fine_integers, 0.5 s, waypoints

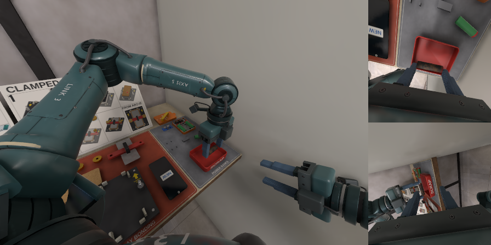R 394 -92 73, 42 80 -43, -19 -39 -90, 50. L 420 74 70, 0 -1 -100, 91 -42 0, 64. Base. Head 25 36. Camera 109 37 395, 74 35 -58, 43 -90 0
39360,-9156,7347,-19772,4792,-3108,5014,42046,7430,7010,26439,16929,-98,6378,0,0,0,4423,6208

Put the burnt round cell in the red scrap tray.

39446,-9172,7282,-19816,4947,-3121,5014,42198,6174,6410,26854,16370,48,5188,-7,-9,-1,4404,6198
